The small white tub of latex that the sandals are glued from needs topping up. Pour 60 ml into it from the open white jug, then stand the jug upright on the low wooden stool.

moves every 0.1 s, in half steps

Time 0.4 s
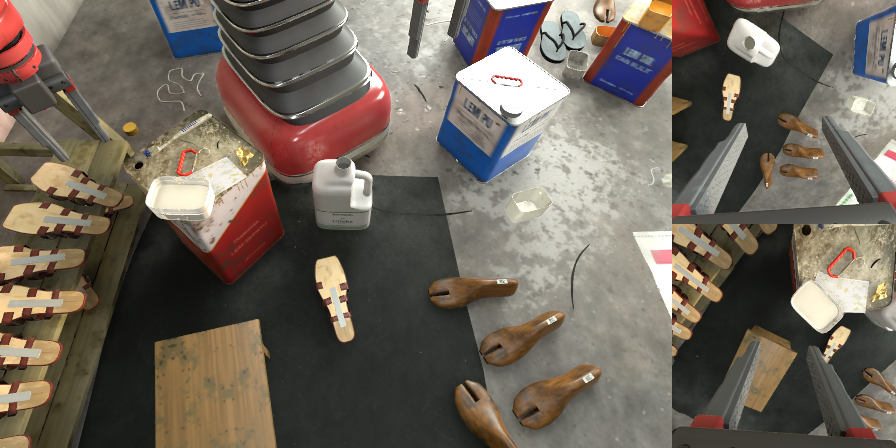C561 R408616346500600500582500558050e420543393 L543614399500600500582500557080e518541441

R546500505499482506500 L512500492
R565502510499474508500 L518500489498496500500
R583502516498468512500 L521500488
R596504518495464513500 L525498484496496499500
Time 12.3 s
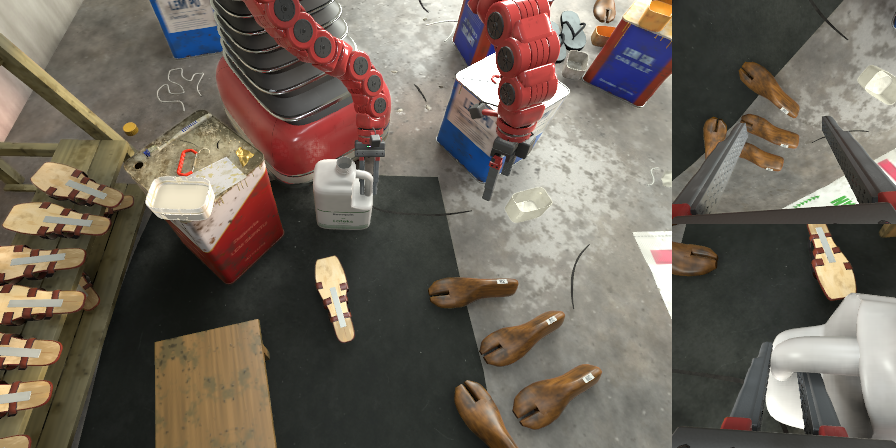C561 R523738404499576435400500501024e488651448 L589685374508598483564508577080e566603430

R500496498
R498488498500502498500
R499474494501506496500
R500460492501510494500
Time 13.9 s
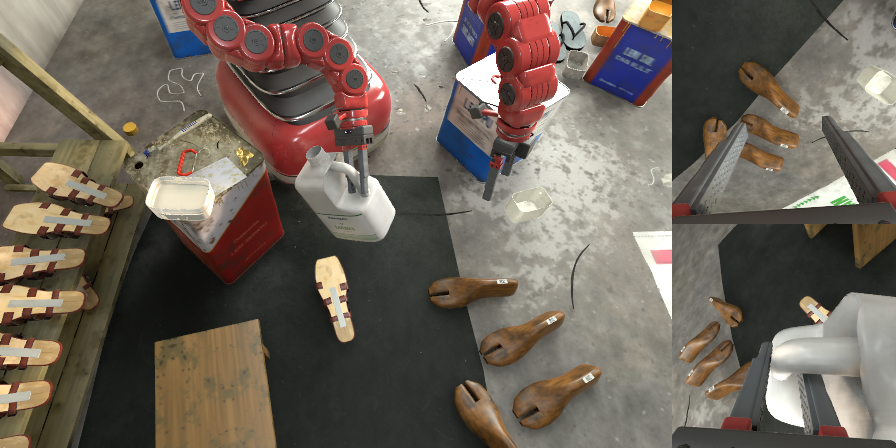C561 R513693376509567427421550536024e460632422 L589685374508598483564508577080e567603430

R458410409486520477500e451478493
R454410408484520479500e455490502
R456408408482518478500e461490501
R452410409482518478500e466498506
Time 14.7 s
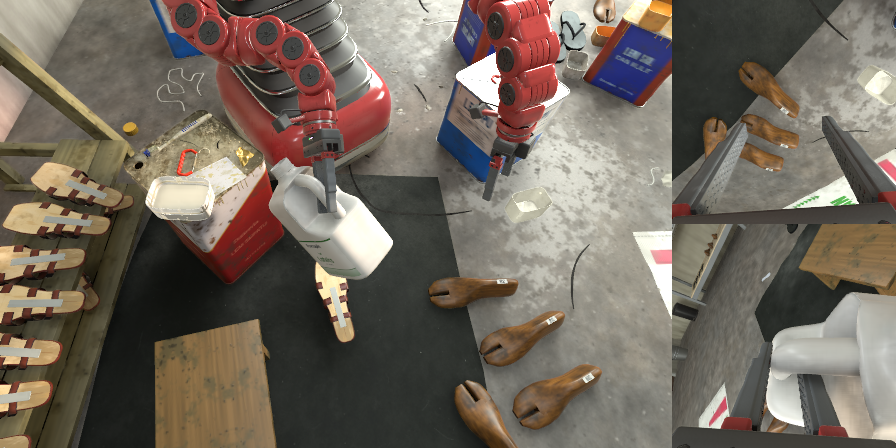C561 R495660342508549413451578539024e444628421 L589685374508598483564508577080e567603430

R431412422481520480500e474488497
R428410427479518480500e479500502
R423412434478518477500
R414414441477520479500
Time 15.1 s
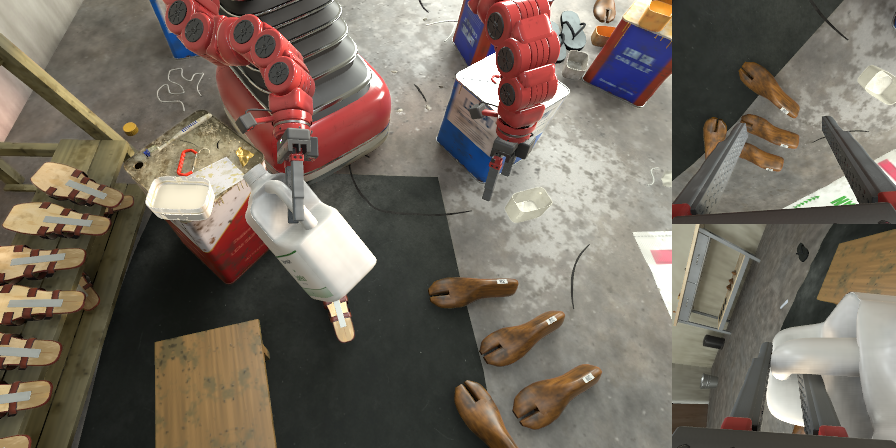C561 R482644329504538408466587535024e439627421 L589685374508598483564508577080e567603430

R406416449477520479500
R400420459474520479500
R389432475475520479500
R380442487475520481500
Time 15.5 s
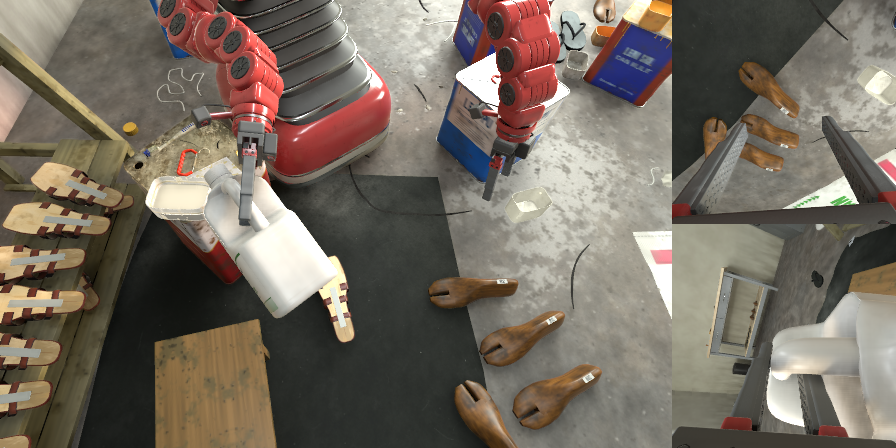C561 R463631323496524403481595525024e433626422 L589685374508598483564508577080e567603430

R377454505473520481500
R372468518473520483500
R381480534475518483500
R395486539475516483500
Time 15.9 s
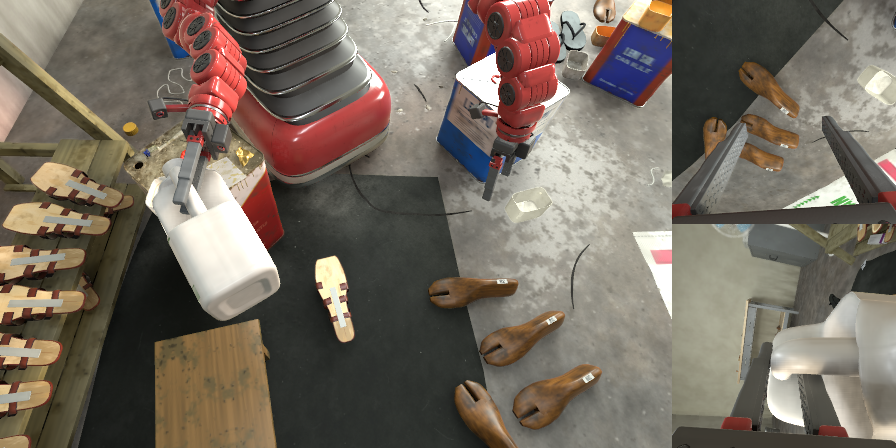C561 R442625326488509401494599510024e426630434 L589685374508598483564508577080e567603430

R420492538475510483500
R447494531476506485500
R472492521478502488500
R487496516481502490500
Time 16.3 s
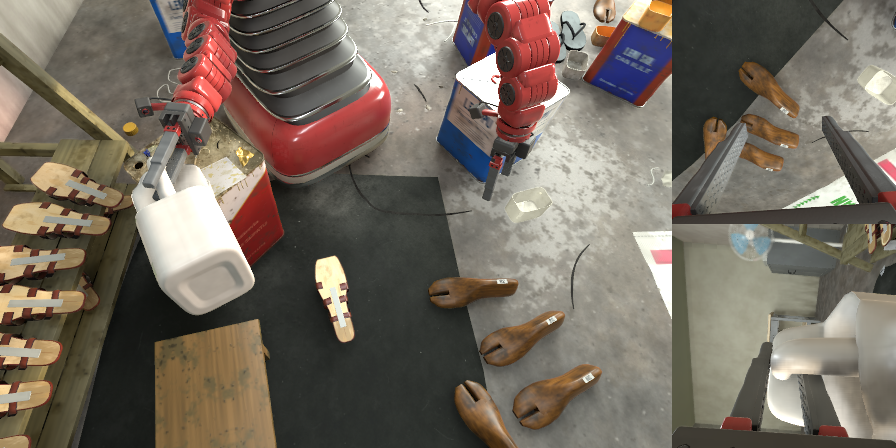C561 R432624332485496401502600496024e430638445 L589685374508598483564508577080e567603430

R494500509487500491500
R497500506493500495500
hold
hold
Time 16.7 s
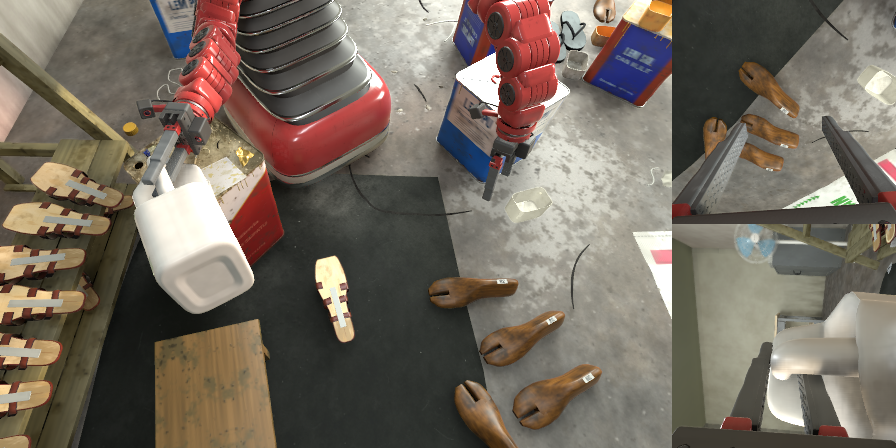C561 R432624333484494401504600493024e434641447 L589685374508598483564508577080e567603430

hold
hold
hold
hold
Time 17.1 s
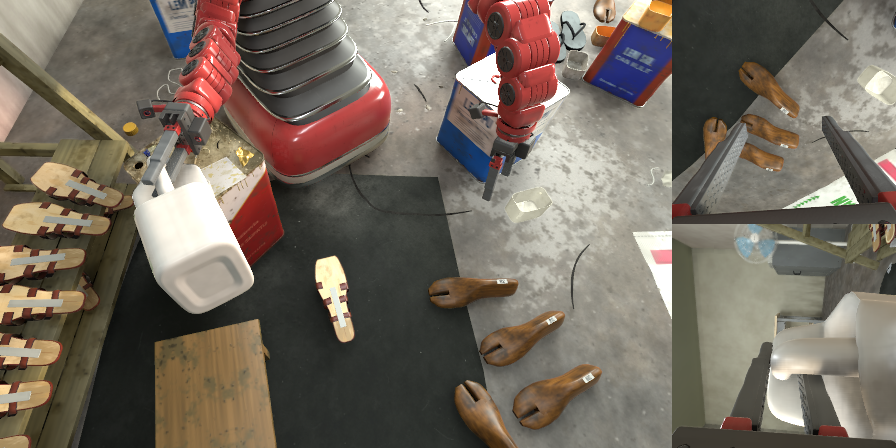C561 R432625333484494401504600493024e434641447 L589685374508598483564508577080e567603430

hold
hold
hold
hold
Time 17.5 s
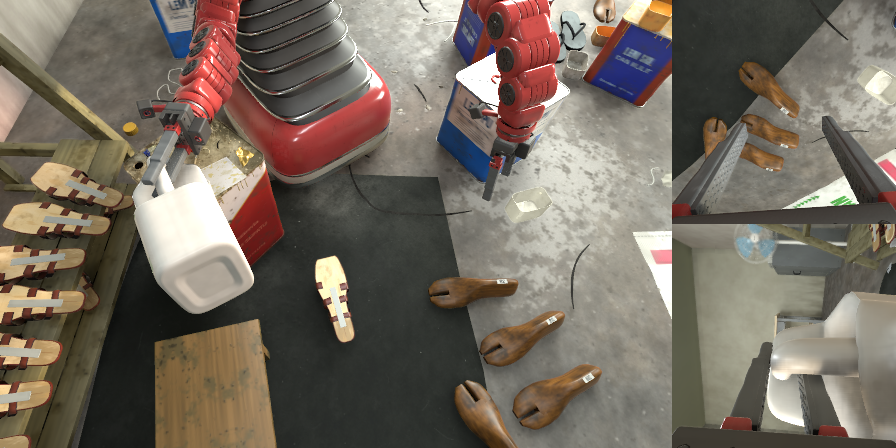C561 R432625333484494401504600493024e434641447 L589685374508598483564508577080e567603430

hold
hold
hold
hold
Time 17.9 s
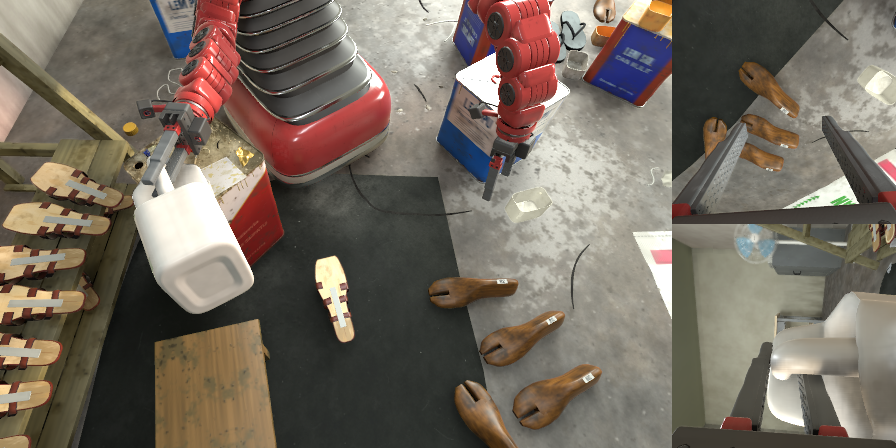C561 R432625333484494401504600493024e434641447 L589685374508598483564508577080e567603430

hold
hold
hold
hold
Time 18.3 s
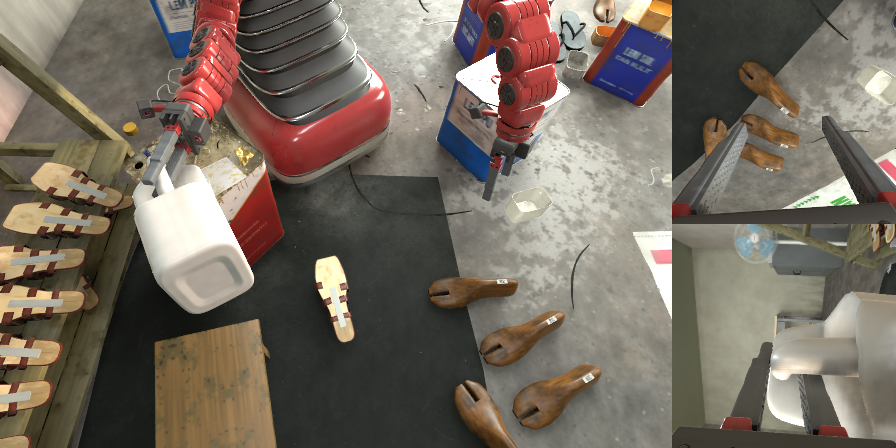C561 R432625333484494401504600493024e434641447 L589685374508598483564508577080e567603430

hold
hold
hold
hold
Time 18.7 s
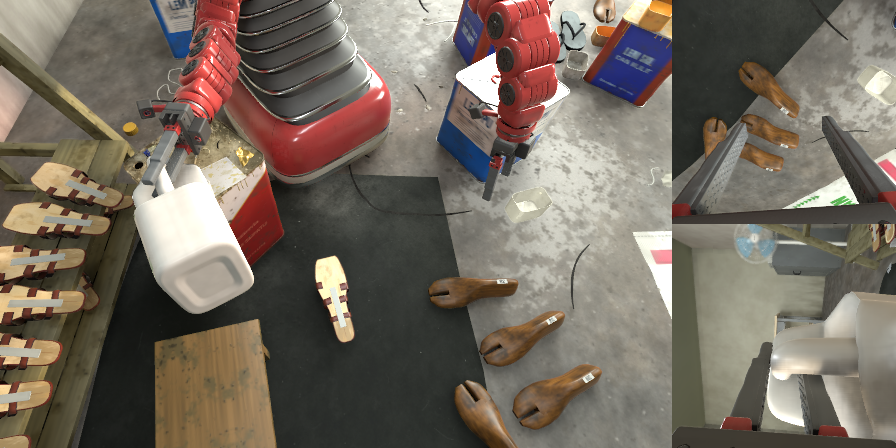C561 R432625333484494401504600493024e434641447 L589685374508598483564508577080e567603430

hold
hold
hold
hold
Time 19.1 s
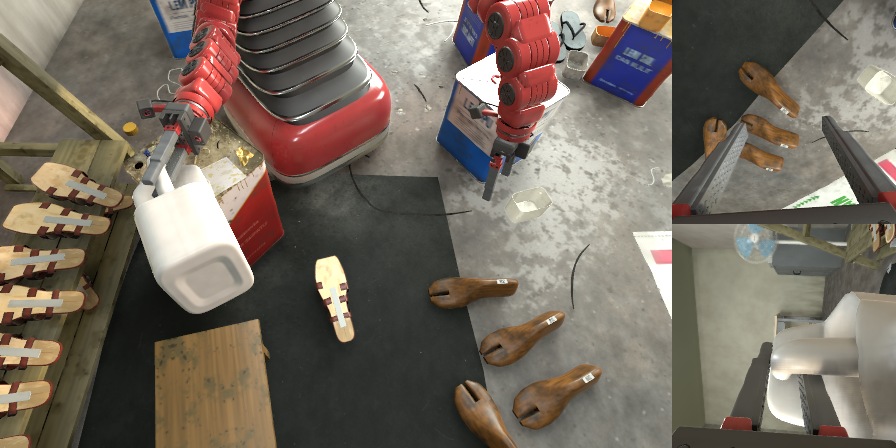C561 R432625333484494401504600493024e434641447 L589685374508598483564508577080e567603430

hold
hold
hold
hold
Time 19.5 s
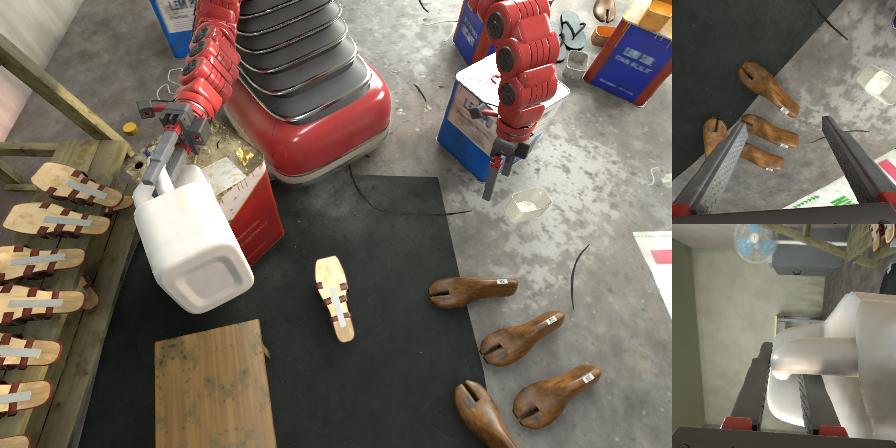C561 R432625333484494401504600493024e434641447 L589685374508598483564508577080e567603430

hold
R498496502493500495500
R497498504489500494500
R492498509485500491500
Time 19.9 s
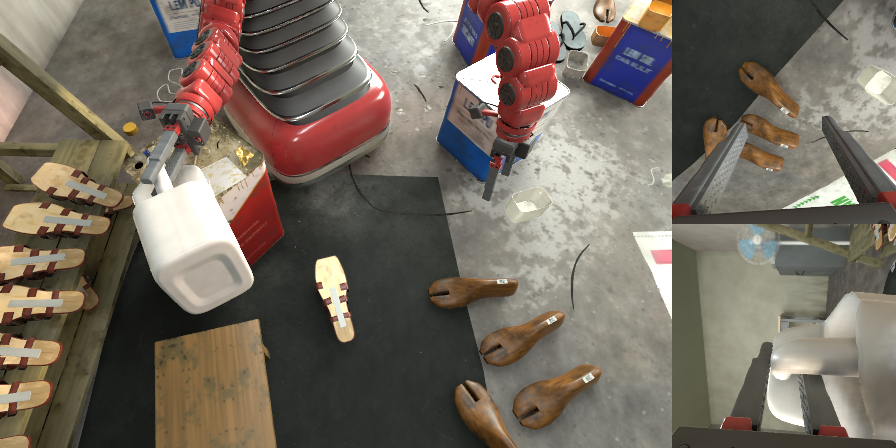C561 R431625333484491402506599490024e436643448 L589685374508598483564508577080e567603430

R491498513483500491500
R491496515484500489500
R494494511483500491500
R495496507487500493500
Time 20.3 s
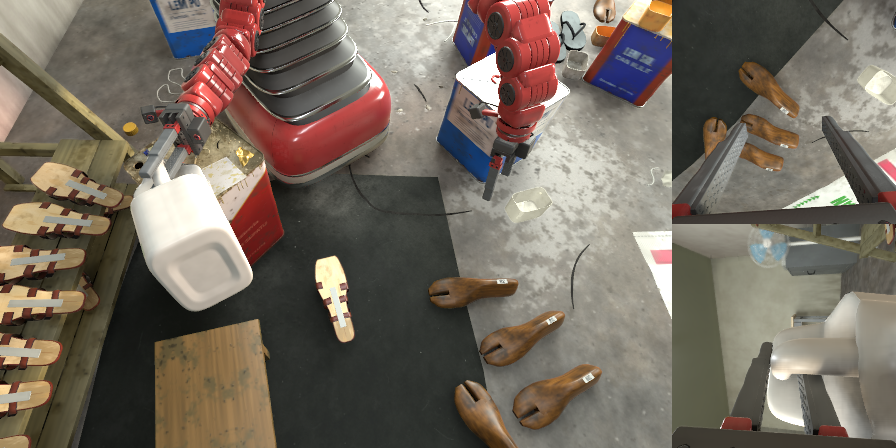C561 R430624335484484403511598482024e445646450 L589685374508598483564508577080e567603430

R495496505489500494500
R497496506491500494500
R495496505491500494500
R495496505491500494500
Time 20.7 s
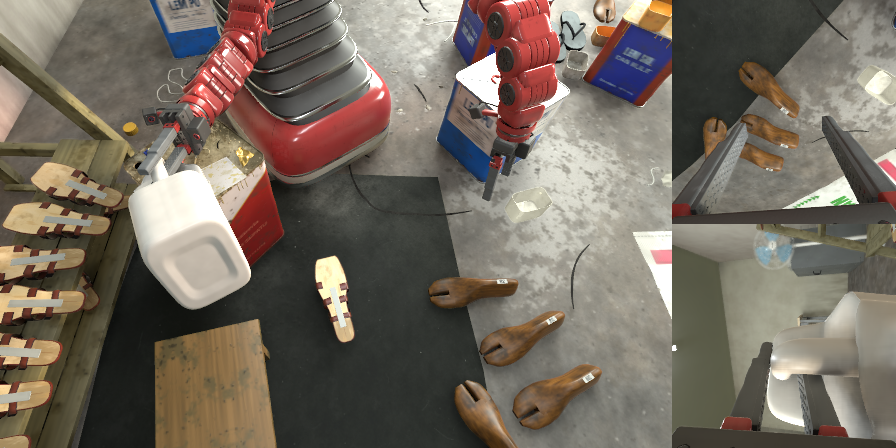C561 R430624337483480403514596478024e449647451 L589685374508598483564508577080e567603430

R495496503491500494500
hold
hold
hold
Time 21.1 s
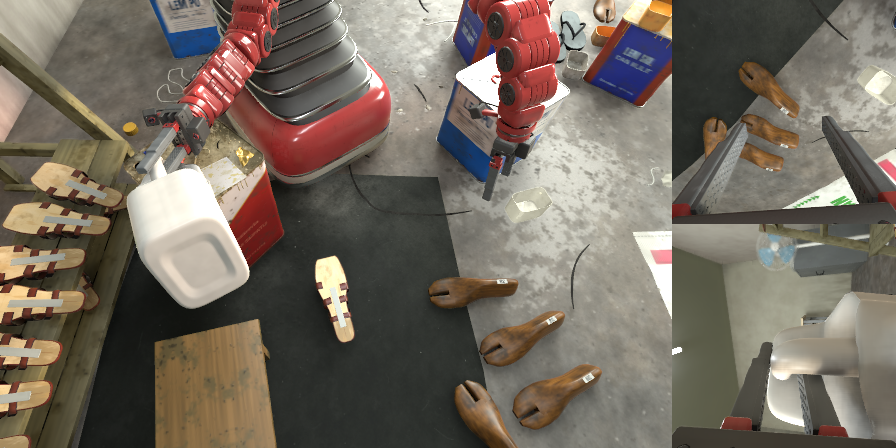C561 R429624337483479404515596476024e451648451 L589685374508598483564508577080e567603430

hold
hold
hold
hold
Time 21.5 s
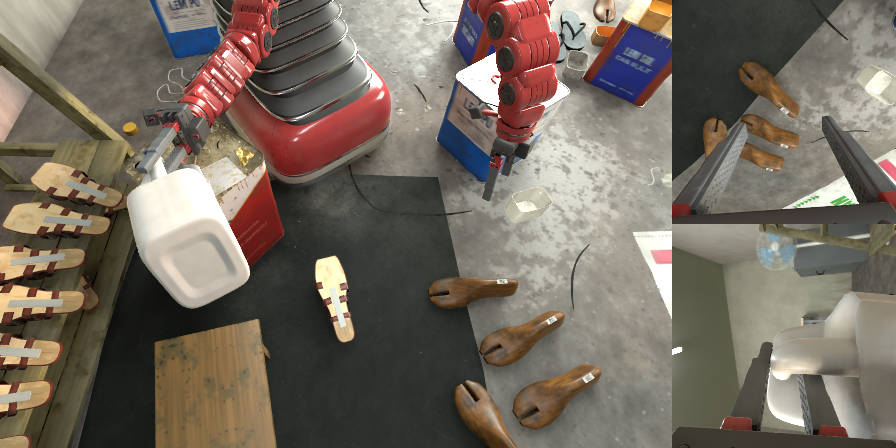C561 R429624337483479404515596476024e451648451 L589685374508598483564508577080e567603430

hold
hold
hold
hold
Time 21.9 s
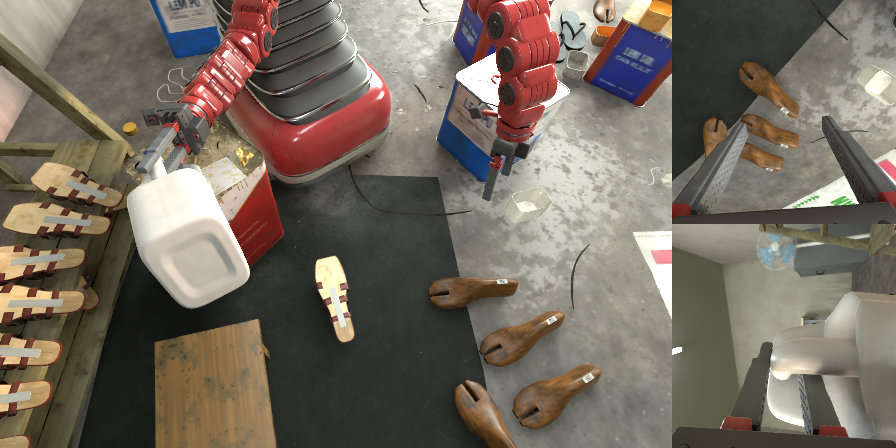C561 R429624337483479404515596476024e451648451 L589685374508598483564508577080e567603430

hold
hold
hold
hold
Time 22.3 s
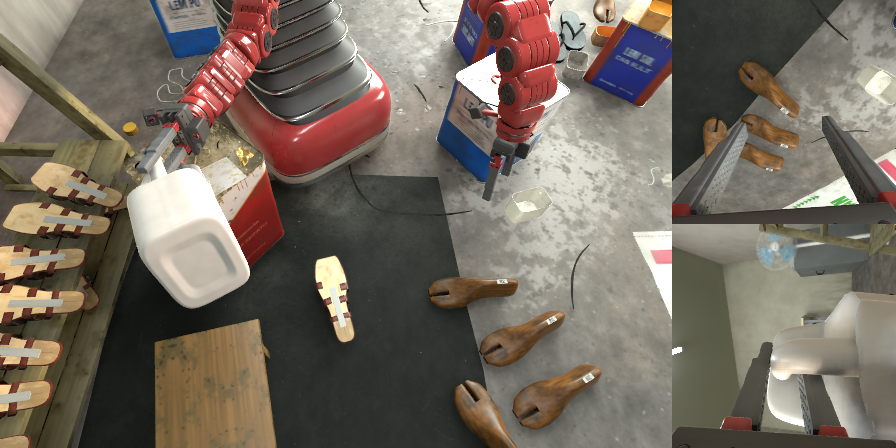C561 R429624337483479404515596476024e451648451 L589685374508598483564508577080e567603430

hold
hold
hold
hold
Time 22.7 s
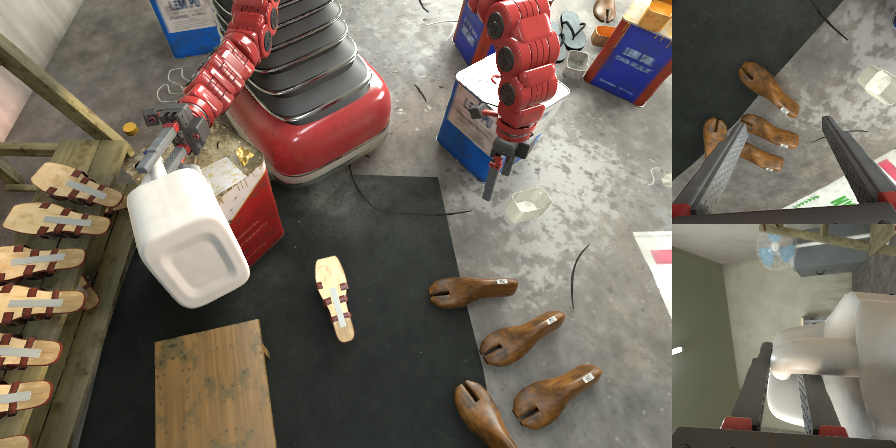C561 R429624337483479404515596476024e451648451 L589685374508598483564508577080e567603430

hold
hold
hold
hold
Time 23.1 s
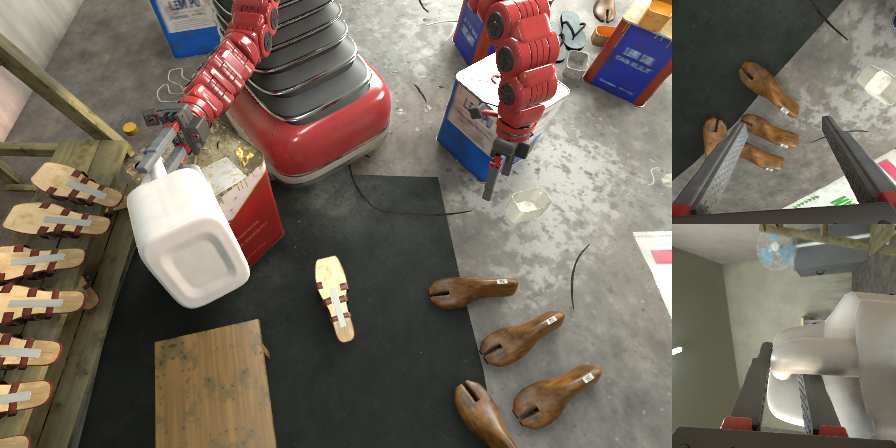C561 R429624337483479404515596476024e451648451 L589685374508598483564508577080e567603430

hold
hold
hold
hold
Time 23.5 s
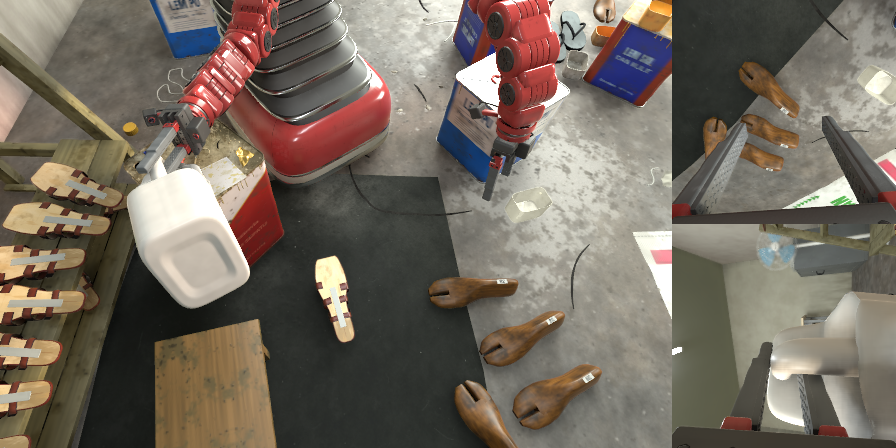C561 R429624337483479404515596476024e451648451 L589685374508598483564508577080e567603430

hold
hold
hold
hold
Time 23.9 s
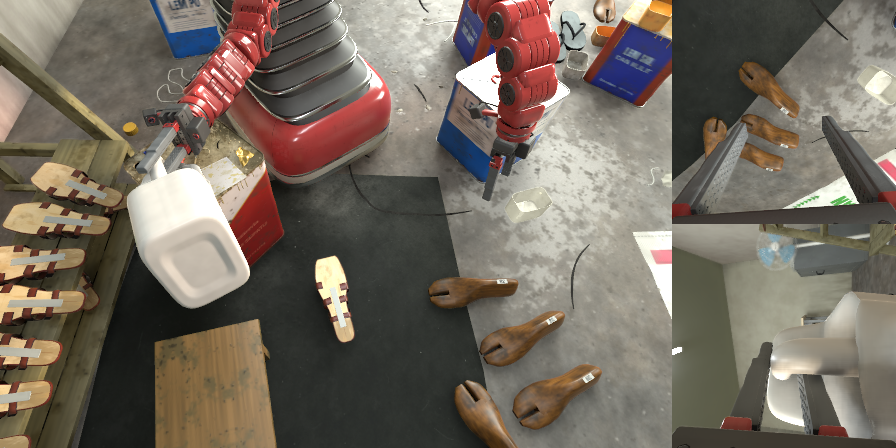C561 R429624337483479404515596476024e451648451 L589685374508598483564508577080e567603430

hold
hold
hold
hold
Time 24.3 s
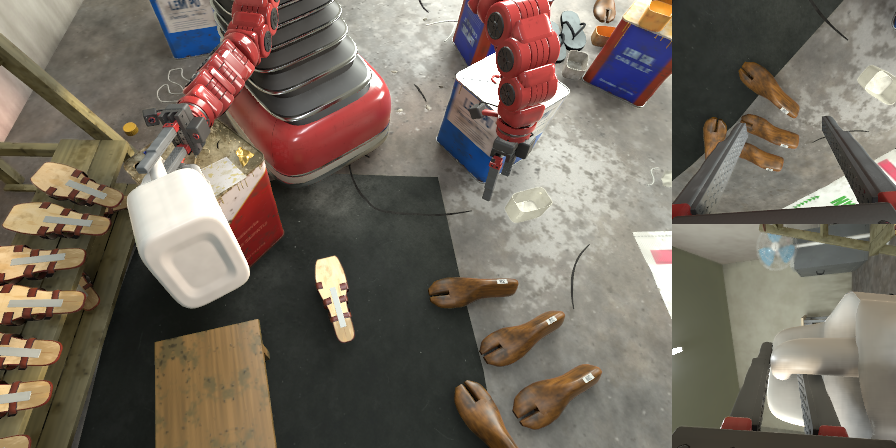C561 R429624337483479404515596476024e451648451 L589685374508598483564508577080e567603430

R500496498498500500500
R504500489506500503500
R510500480515500509500
R513500474520500512500
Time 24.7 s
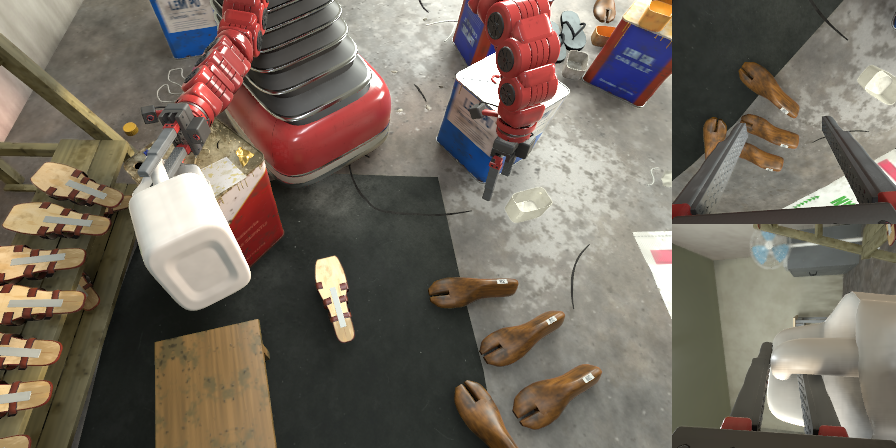C561 R430625335483485403510598483024e446647450 L589685374508598483564508577080e567603430

R515496474520500512500
R512496482513498507500
hold
hold
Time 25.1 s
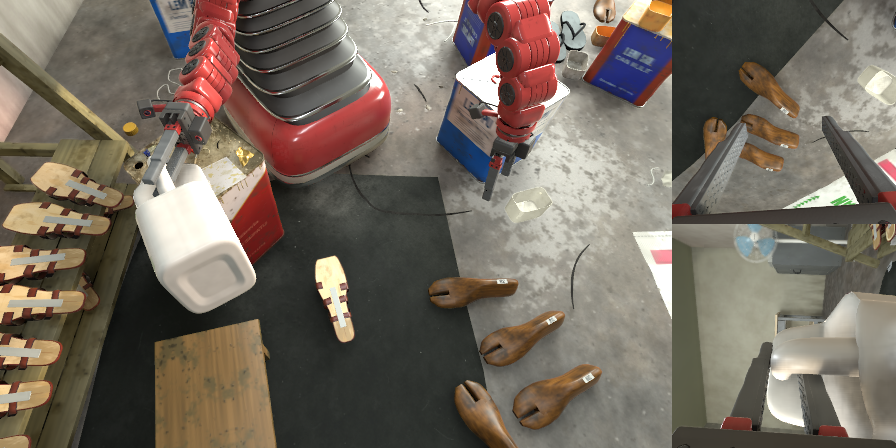C561 R432624333485494401505600493024e433641447 L589685374508598483564508577080e567603430

R496498499
R498498500496502499500
hold
hold
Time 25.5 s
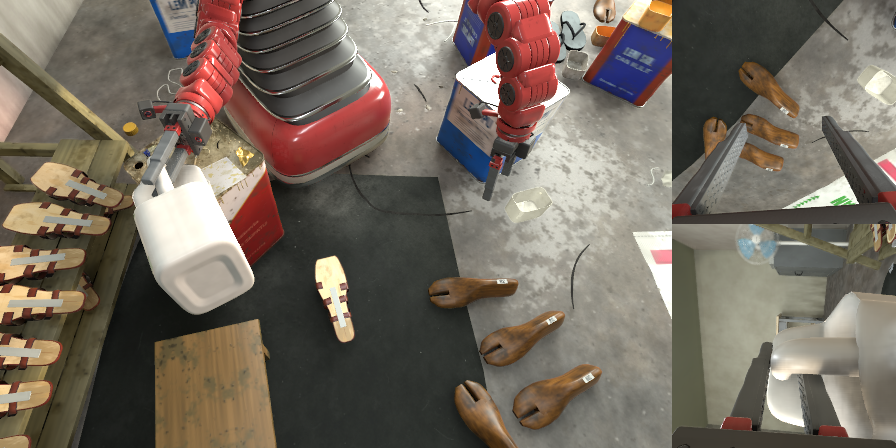C561 R432625333484493402505600492024e435642447 L589685374508598483564508577080e567603430

hold
hold
hold
hold
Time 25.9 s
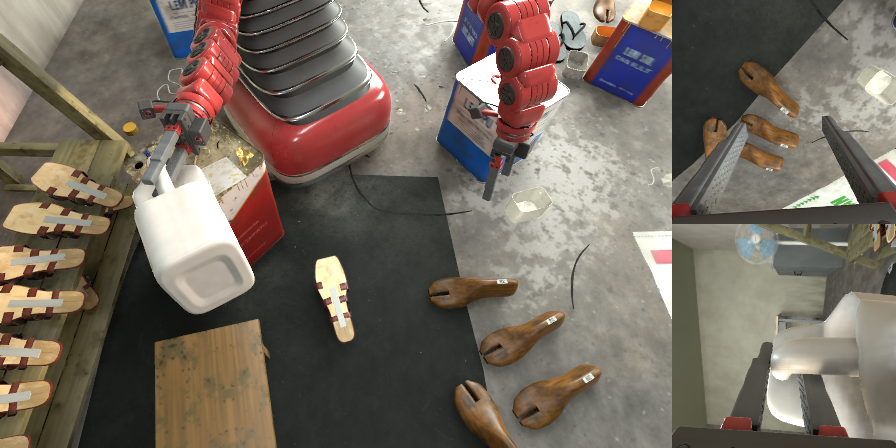C561 R432625333484493402505600492024e434642447 L589685374508598483564508577080e567603430

hold
hold
hold
hold
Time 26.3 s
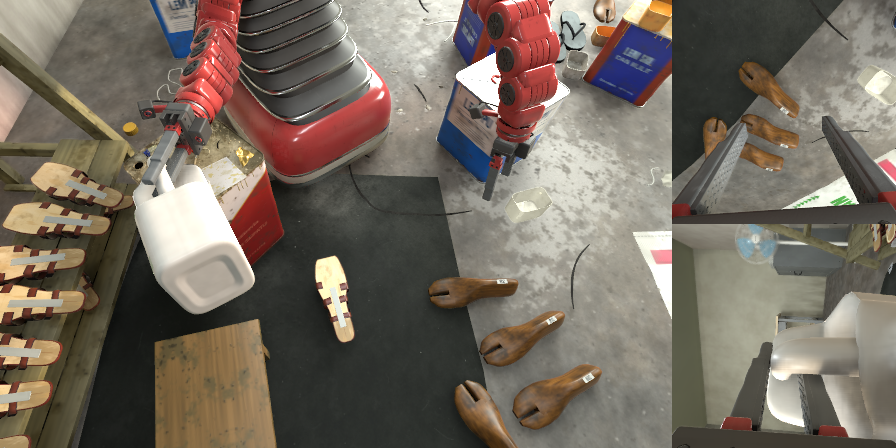C561 R432625333484493402505600492024e434642447 L589685374508598483564508577080e567603430

hold
hold
hold
hold
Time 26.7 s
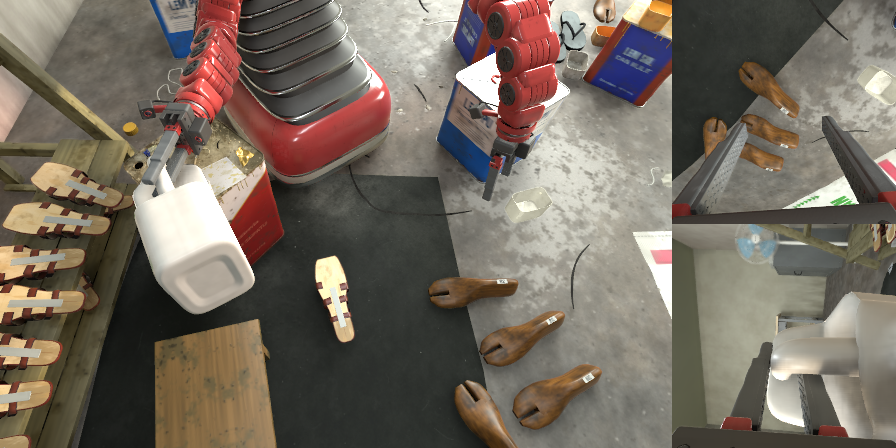C561 R432625333484493402505600492024e434642447 L589685374508598483564508577080e567603430

hold
hold
hold
hold
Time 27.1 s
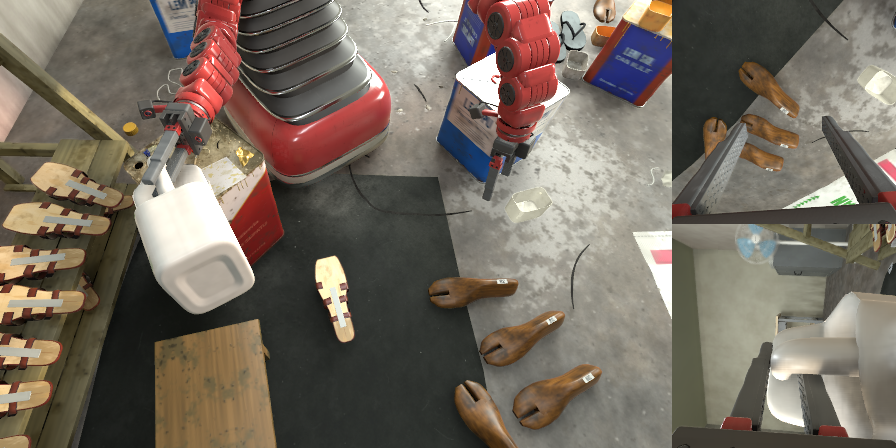C561 R432625333484493402505600492024e434642447 L589685374508598483564508577080e567603430

hold
hold
hold
hold
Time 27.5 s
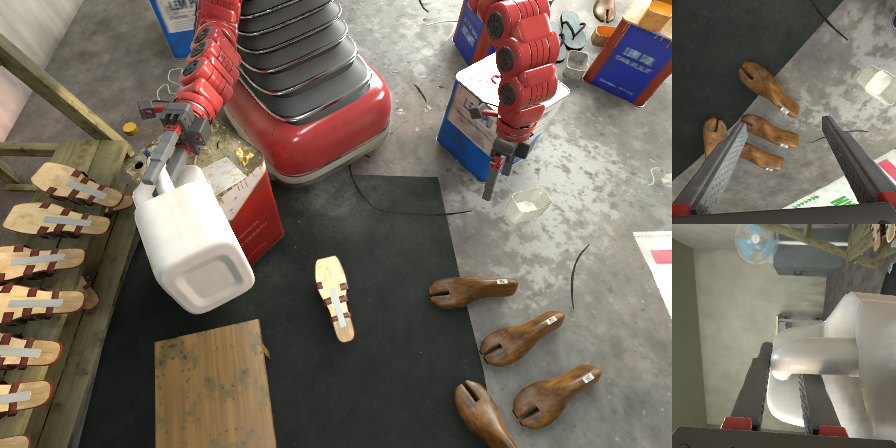C561 R432625333484493402505600492024e434642447 L589685374508598483564508577080e567603430

hold
hold
hold
hold
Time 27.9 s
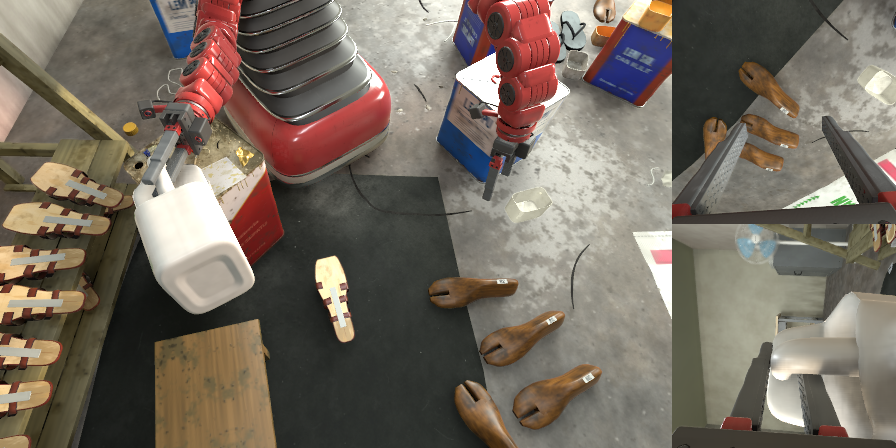C561 R432625333484493402505600492024e434642447 L589685374508598483564508577080e567603430

hold
hold
hold
hold
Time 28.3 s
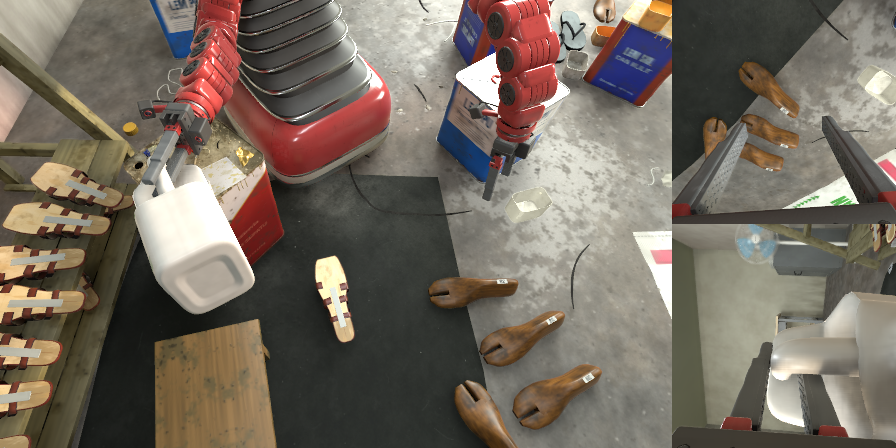C561 R432625333484493402505600492024e434642447 L589685374508598483564508577080e567603430

hold
hold
hold
hold
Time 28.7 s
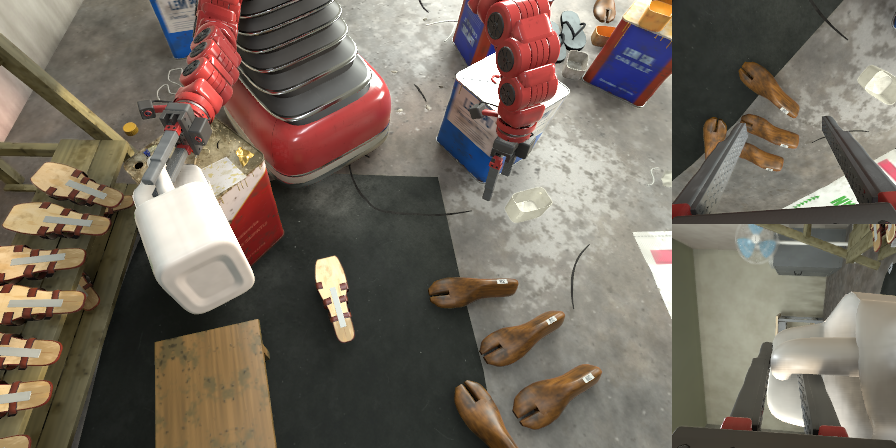C561 R432625333484493402505600492024e434642447 L589685374508598483564508577080e567603430

hold
hold
R498500491498498498500
R497504483498496498500
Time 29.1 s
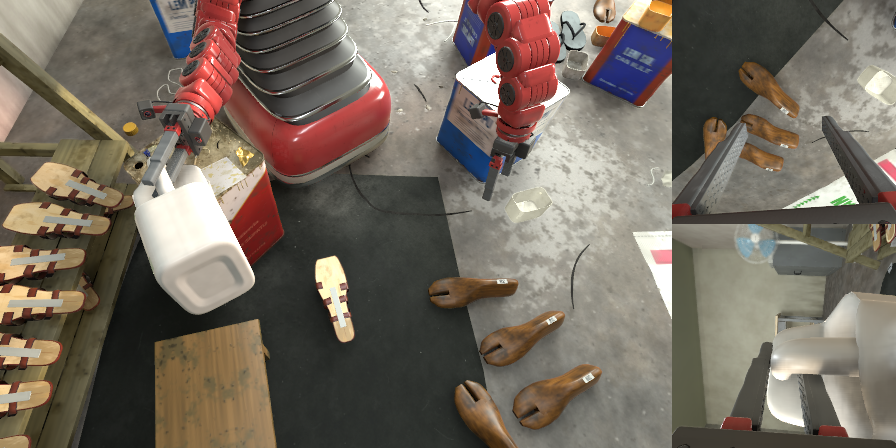C561 R432625332485494401505600493024e434641447 L589685374508598483564508577080e567603430

R498510469498494500500
R500516459500492500500
R501524441504488503500
R502532425506484503500
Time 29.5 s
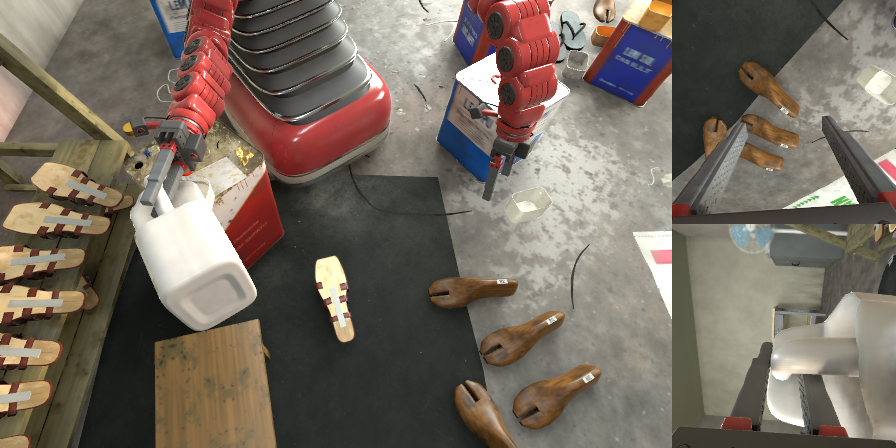C561 R432628326489495401504600494024e431641442 L589685374508598483564508577080e567603430

R501542407507478505500
R499548396509474506500
R498546392513470509500
R497542396512470510500
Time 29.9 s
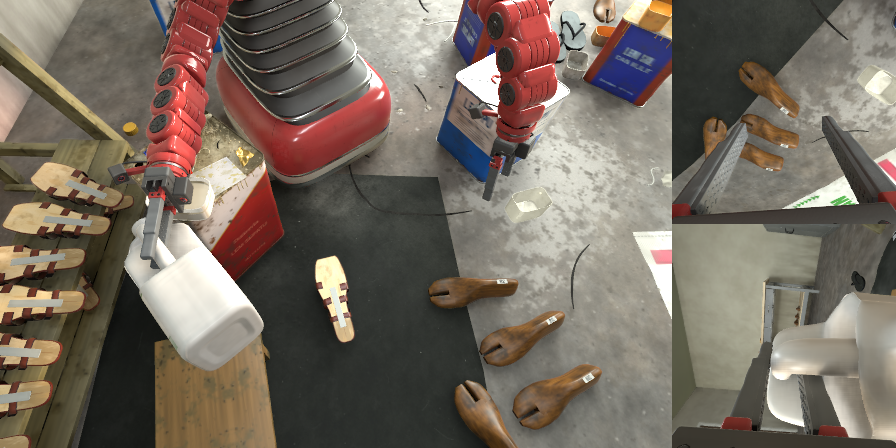C561 R432638306508501400499600501024e423638426 L589685374508598483564508577080e567603430

R498534404514468513500
R498526412512468514500
R500518425511466516500e510454396 Le500500502
R502516437509468518500e522456396
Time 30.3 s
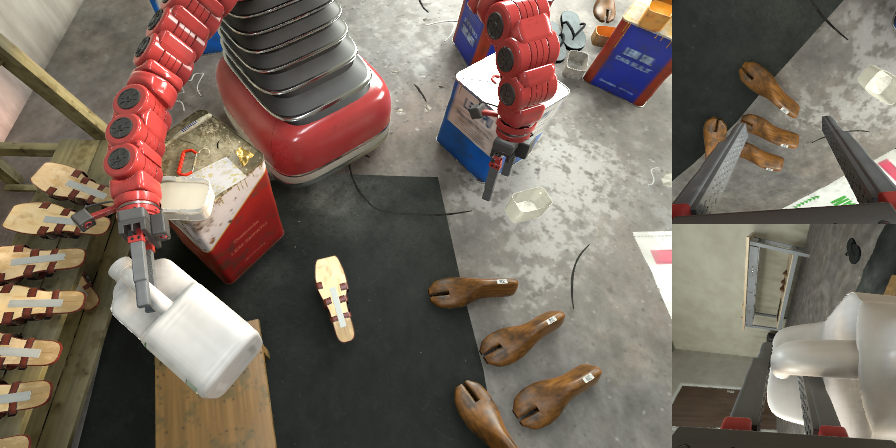C561 R432643291529512405487599508024e420627406 L589685374508598483564508577080e567603430

R503510452508468520500e519448400
R505504464506468520500e510436406
R506498479506468520500e497428418 L500502500
R509492487504468519500
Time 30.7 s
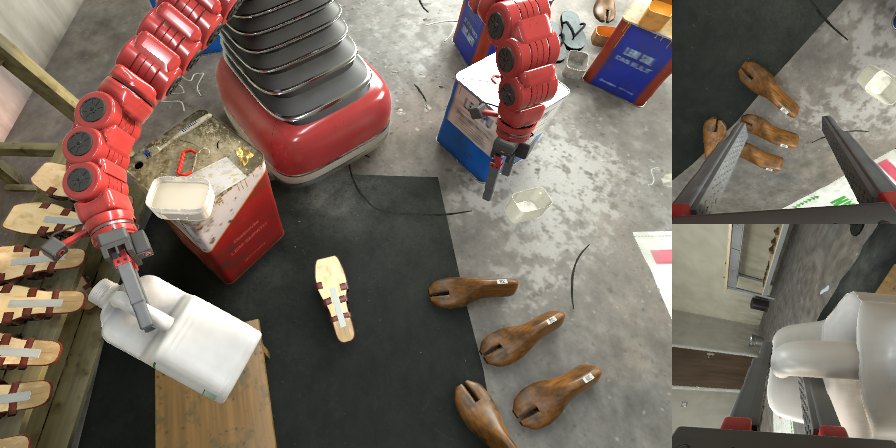C561 R433645286547524415473595511024e422616388 L589685374508598483564508577080e567603430

R511486496502466521500
R509482504502464521500
R506482513502466523500
R507478518499466524500
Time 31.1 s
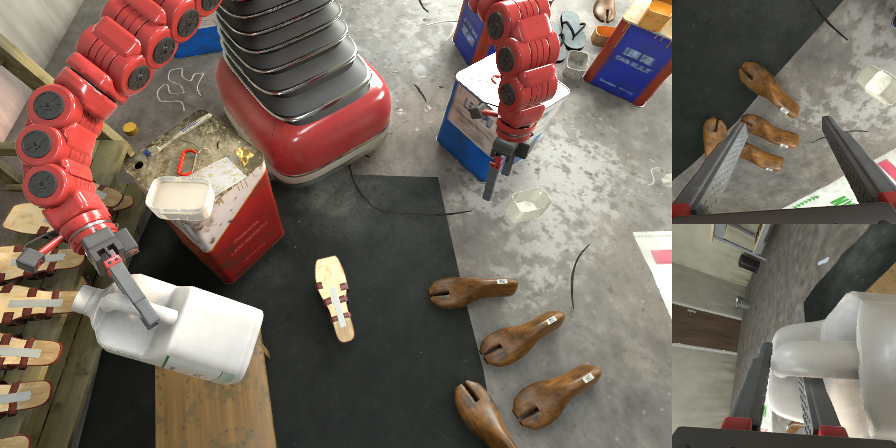C561 R435642287560535428456590507024e416604378 L589685374508598483564508577080e567603430

R510478522497466526500
R512478525496466524500
R513480527495468526500
R513480529493468525500
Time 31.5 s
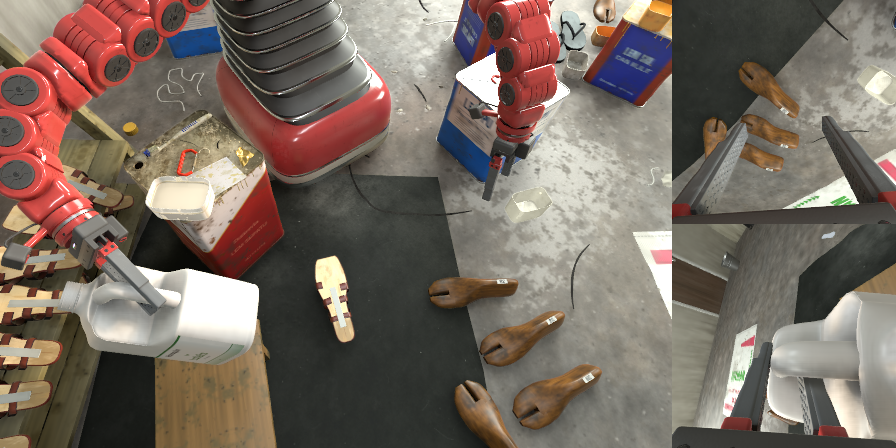C561 R437639292566547442441580497024e413597376 L589685374508598483564508577080e567603430

R513482527493468527500
R516488525491468527500
R515492519490470529500
R517494516486472530500
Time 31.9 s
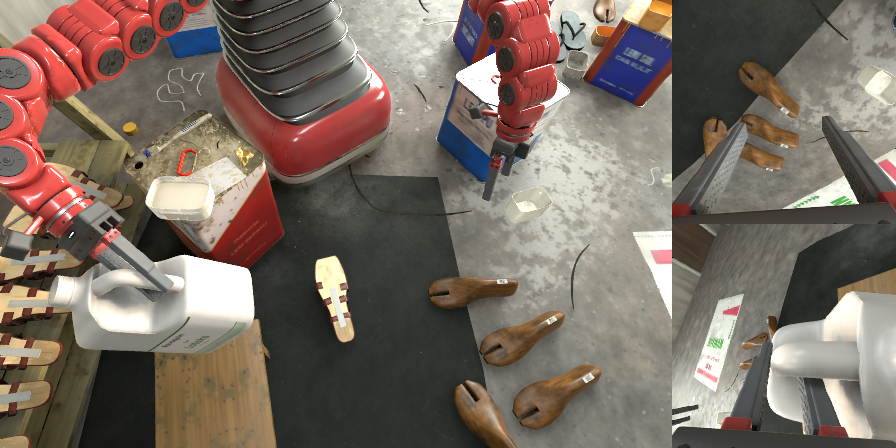C561 R439637297566558453428567481024e412594375 L589685374508598483564508577080e567603430

R520502512486472530500
R519506506486474530500
R518512499486474532500
R518516491484476532500
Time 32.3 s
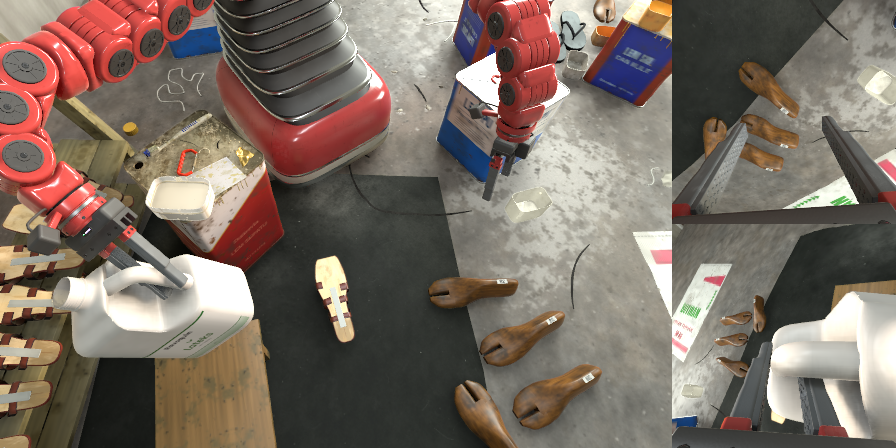C561 R443639298561567458421549464024e415594374 L589685374508598483564508577080e567603430

R517522483481478533500
R519528477480482533500
R516530468479484535500
R513534466479488537500
